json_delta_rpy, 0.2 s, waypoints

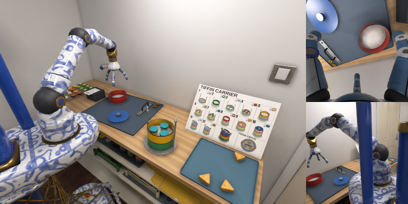R 512 344 205, -2 -7 -100, 58 81 -6, 142, tips 0 -90 142, 78 45 142, -78 45 142. Base. Camera 46 -694 648, 54 68 -50, 78 -62 0

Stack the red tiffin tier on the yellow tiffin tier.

{"arm": {"position": {"x": 16.3, "y": 40.3, "z": -37.3}, "rotation": {"roll": 2.4, "pitch": -0.7, "yaw": -3.0}, "thumb": {"thumb_x": 0.0, "thumb_y": 0.5, "thumb_z": 0.4}, "index": {"index_x": 0.1, "index_y": 0.0, "index_z": -0.1}, "middle": {"middle_x": 0.2, "middle_y": 0.2, "middle_z": -0.2}}, "base": {"forward": -0.1, "left": 0.4, "turn_left": 0.0}}
